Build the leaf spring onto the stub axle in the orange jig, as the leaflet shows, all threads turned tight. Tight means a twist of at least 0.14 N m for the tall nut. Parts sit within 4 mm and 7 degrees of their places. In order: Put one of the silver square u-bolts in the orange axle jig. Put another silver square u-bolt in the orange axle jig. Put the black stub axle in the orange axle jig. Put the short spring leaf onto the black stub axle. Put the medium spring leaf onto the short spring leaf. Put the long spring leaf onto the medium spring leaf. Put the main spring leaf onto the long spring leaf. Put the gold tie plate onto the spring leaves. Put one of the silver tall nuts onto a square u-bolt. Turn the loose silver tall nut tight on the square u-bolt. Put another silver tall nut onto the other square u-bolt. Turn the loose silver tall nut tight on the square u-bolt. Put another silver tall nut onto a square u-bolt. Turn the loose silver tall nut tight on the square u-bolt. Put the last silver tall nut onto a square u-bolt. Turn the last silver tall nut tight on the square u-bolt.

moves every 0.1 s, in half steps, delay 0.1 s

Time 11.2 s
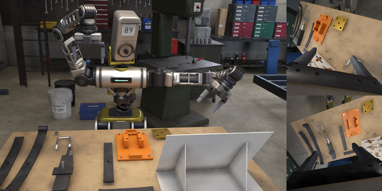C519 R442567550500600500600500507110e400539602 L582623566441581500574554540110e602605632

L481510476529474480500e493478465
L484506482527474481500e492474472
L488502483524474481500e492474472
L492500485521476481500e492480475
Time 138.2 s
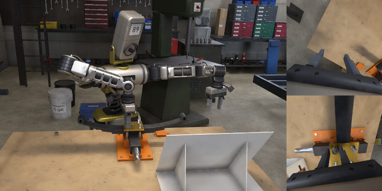C519 R486648554500600500471500596029e417572554 L602637593500600500412500452064e596599663

R500500503500428500500
R500500500500394500500
R500500500500382500500e495520491
R500500500500382500500
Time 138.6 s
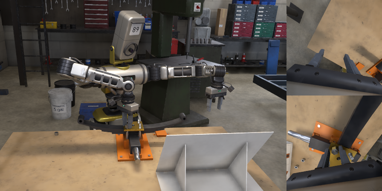C519 R486648555500600500425500566029e416575553 L602637593500600500412500452064e596600663

R500500500500382500500
R500500500500380500500
R500500500500380500500e499516494
R500500500500382500500
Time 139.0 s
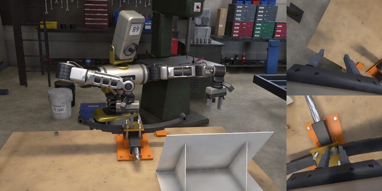C519 R486648555500600500401500484029e415580551 L602637593500600500412500452064e596599663

R500500500500382500500
R500500500500380500500
R500500500500380500500e498514496
R500500500500382500500
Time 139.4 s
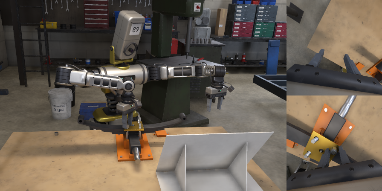C519 R486648555500600500448500414029e414584550 L602637593500600500412500452064e596599663

R500500500500382500500
R500502500500380500500
R500500500500380500500e500510497
R500500500500380500500
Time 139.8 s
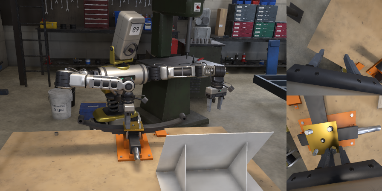C519 R486648555500600500533500405029e414587549 L602637593500600500412500452064e596600663

R500500500500382500500
R500502500500382500500
R500500500500380500500e500510497
R500500500500380500500
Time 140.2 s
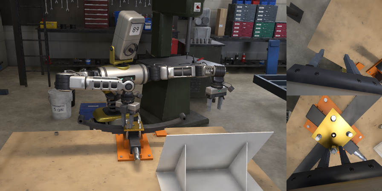C519 R486648555500600500593500464029e414590548 L602637593500600500412500452064e596600663

R500500500500382500500
R500500500500382500500
R500500500500380500500e501508498
R500500500500406500471
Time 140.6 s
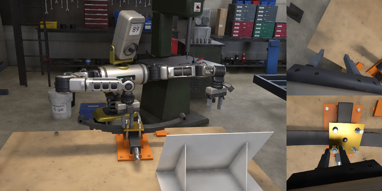C519 R486648555500600500588500548029e414593547 L602637593500600500412500452064e596599663

R500500500499454502500
hold
R500500500500500500500
R498500499500526500500
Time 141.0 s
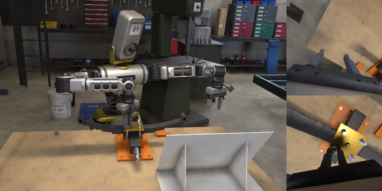C519 R486648555500600500568500573018e414593547 L602637593500600500412500452064e597599663

R498500499500572500500
R500500500500606500500e500486503
R500500500500618500500
R500500500500620500500
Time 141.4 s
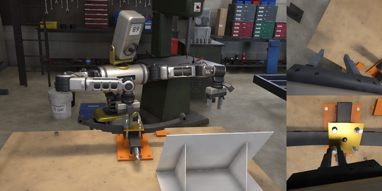C519 R486648555500600500597500526018e414592547 L602637593500600500412500452064e597599663

R500500500500620500500
R500500500500620500500e499482504
R500500500500618500500
R500500500500618500500
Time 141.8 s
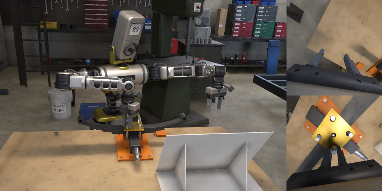C519 R486648555500600500582500442018e414589548 L602637593500600500412500452064e596599663

R501500498498620499500
R500500500498620499500
R501500498498620499500e501482506
R501500498500620500500
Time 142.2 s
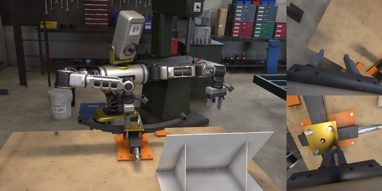C519 R486648555500600500509500400018e414587549 L602637593500600500412500452064e596599663

R501500498500620500500
R501500498497618500500
R501500498497618500500e502476507
R500500497497620500500
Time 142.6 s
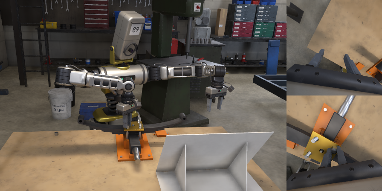C519 R486648555500600501429501429018e414584550 L602637593500600500412500452064e596600663

R500500497499620502500
R500500497499620502500
R500500497497620500500
R500500497497620500500e504474511
